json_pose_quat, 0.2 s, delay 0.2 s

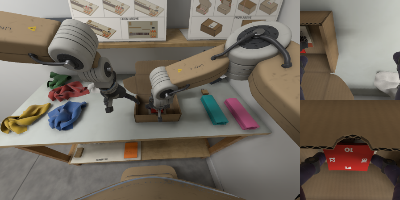R 451 -60 843, 45 -1 -89, 3 100 0, 67, tips 0 -45 146, 0 39 147. L 417 114 936, 28 -7 -96, 1 100 -7, 126, tips 0 74 146, 0 -74 147. Base. Head -3 49. Camera 105 -3 1313, 65 -3 -76, -5 -100 0
{"right": {"position": [0.451, -0.060, 0.843], "rotation": [0.231, 0.014, 0.973, -0.002], "gripper": 0.067, "thumb": [0.000, -0.045, 0.146], "index": [0.000, 0.039, 0.147]}, "left": {"position": [0.417, 0.114, 0.936], "rotation": [0.141, -0.001, 0.989, -0.036], "gripper": 0.126, "thumb": [0.000, 0.074, 0.146], "index": [0.000, -0.074, 0.147]}, "base": [0.000, 0.000, 0.000], "head": [-0.051, 0.852]}

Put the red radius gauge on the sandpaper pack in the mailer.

{"right": {"position": [0.450, -0.060, 0.828], "rotation": [0.232, 0.014, 0.973, 0.000], "gripper": 0.068, "thumb": [0.000, -0.046, 0.146], "index": [0.000, 0.040, 0.147]}, "left": {"position": [0.416, 0.114, 0.936], "index": [0.000, -0.074, 0.146]}}
